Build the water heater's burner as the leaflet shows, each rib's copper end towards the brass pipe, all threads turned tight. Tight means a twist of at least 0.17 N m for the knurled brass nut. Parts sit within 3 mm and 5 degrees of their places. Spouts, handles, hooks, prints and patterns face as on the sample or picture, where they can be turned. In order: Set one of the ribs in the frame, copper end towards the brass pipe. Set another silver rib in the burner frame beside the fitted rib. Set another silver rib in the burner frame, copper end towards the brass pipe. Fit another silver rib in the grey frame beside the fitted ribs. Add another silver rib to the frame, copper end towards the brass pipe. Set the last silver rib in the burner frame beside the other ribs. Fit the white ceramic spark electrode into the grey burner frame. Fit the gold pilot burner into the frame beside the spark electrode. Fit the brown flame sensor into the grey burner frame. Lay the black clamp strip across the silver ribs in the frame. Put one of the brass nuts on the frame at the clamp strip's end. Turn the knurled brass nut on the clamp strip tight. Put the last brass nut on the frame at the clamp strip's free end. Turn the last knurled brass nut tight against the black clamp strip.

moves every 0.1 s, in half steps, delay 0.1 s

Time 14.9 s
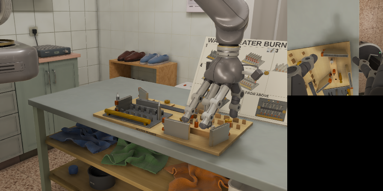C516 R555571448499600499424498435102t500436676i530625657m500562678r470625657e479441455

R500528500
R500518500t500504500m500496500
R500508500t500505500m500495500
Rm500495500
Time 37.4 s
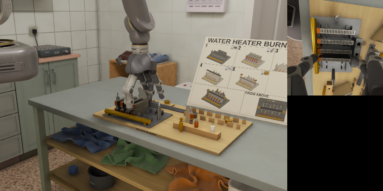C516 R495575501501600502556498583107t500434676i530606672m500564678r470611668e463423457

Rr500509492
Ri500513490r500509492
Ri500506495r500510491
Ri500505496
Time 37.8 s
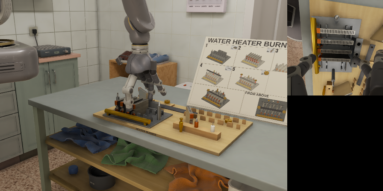C516 R495575501501600502556498583108t500433676i530619662m500565678r470617664e463423457

Ri500505496r500508493
Rr500505496
R500498500r500505496
R500492500
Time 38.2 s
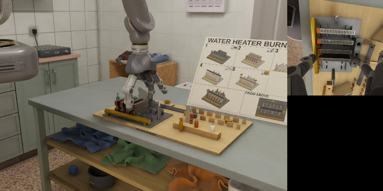C516 R495575501501600502556498583108t500433676i530623658m500565678r470624658e463423457

R502478499500498500500i500501499
R511464495500494500500
R530452488500486500500
R555454479500476500500t500501500m500498500r500501499
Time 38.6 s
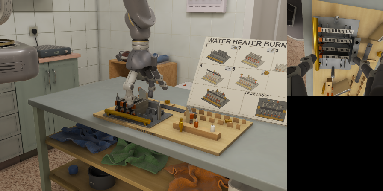C516 R498568500501600502551498586108t500433676i530625657m500565678r470623658e461420452

R586464467500464500500t500505500i500497502m500492500r500499500
R603480461499456503500t500501500i500499500m500498500r500501498
R611494458498452501500t500506500i500497502m500492500r500501499
R607506460500454500500t500501500i500502498m500501500r500505496
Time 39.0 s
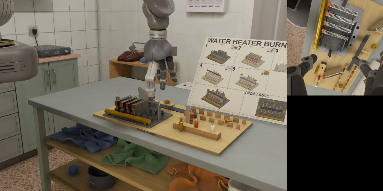C516 R520562492500600502521498598101t500436676i530622658m500560678r470619662e468425441

R598514464500462500500i500502499
R578520470499472498500t500499500
R546524483499484498500r500502498e527536487
R520520494
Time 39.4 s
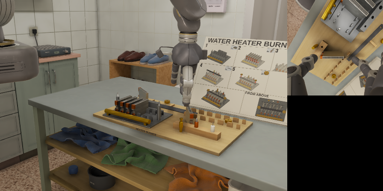C516 R537566485499600501499499600101t500436676i530625657m500561678r470624657e477435436

hold
R498502501501500497500
hold
hold
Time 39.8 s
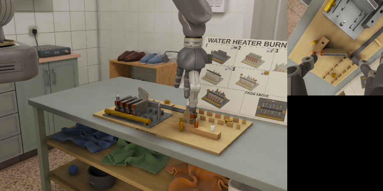C516 R537568485500600502499498600101t500436676i530624657m500561678r470625657e478436436

R500508500
R500516500
R500526500
R500534500
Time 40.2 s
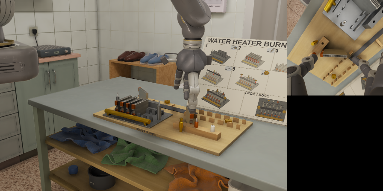C516 R537570485500600502499498600101t500436676i530624657m500561678r470625657e479438436

R500530500
R500520500t500505500m500496500
Rt500506500m500495500
hold
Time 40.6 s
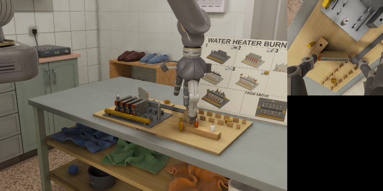C516 R537576485500600502499498600098t500438676i530624657m500559678r470625657e481441437

R500500500t500498500m500495500
Rt500497500m500495500
Rm500495500
Rt500502500m500497500
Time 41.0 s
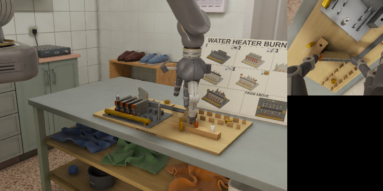C516 R537576485500600502499498600092t500439676i530624657m500554678r470625657e481441437

Rt500508500i500497503m500491499r500495504
Rt500512500i500493506m500484499r500493506
Rt500512500i500493506m500482498r500493506
R500498500t500514500i500492506m500480498r500492506
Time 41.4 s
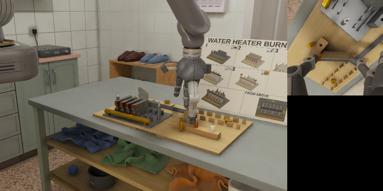C516 R537576485500600502499498600088t500440676i530620661m500552678r470620661e481441437

R500486500i500492506r500492506
R498472501500502500500i500492506r500492506
R492448503500508500500t500514499i500492505r500492505
R486428504500516500500i500492505r500492505
